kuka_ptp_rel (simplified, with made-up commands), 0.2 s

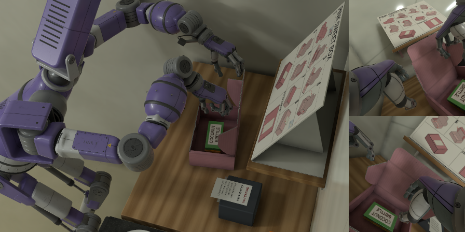R joints 121 13 -68 89 49 -99 67, 599 32 1022, 6 0 -100, 100 -3 6, 39, tips 15 18 124, 23 71 125, 6 72 124, -10 40 65. L joints 108 65 -64 101 80 -41 17, 631 223 1019, 33 -31 -89, -85 32 -43, 62, tips 15 -10 125, 24 -88 125, 6 -86 125, -10 -40 65. Torso joints 339. Base. Camera 674 -1182 2304, -12 67 -73, 99 13 -4

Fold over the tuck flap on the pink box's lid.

R: PTP_REL {A1 6.07, A2 -0.95, A3 -0.72, A4 -3.44, A5 2.21, A6 0.53, A7 -0.94}
R: GRIP(40.7)
R: SET_thumb({thumb_x -0.1, thumb_y -1.1, thumb_z 1.2})
R: SET_index({index_x 0.5, index_y 2.7, index_z 0.5})
R: SET_middle({middle_x 0.0, middle_y 2.4, middle_z 0.9})
L: PTP_REL {A1 1.62, A2 -1.29, A3 -0.16, A4 0.48, A5 -3.17, A6 0.24, A7 -4.60}
L: GRIP(67.4)
L: SET_thumb({thumb_x 0.0, thumb_y 1.2, thumb_z 0.1})
SET_torso({t1 -1.6})
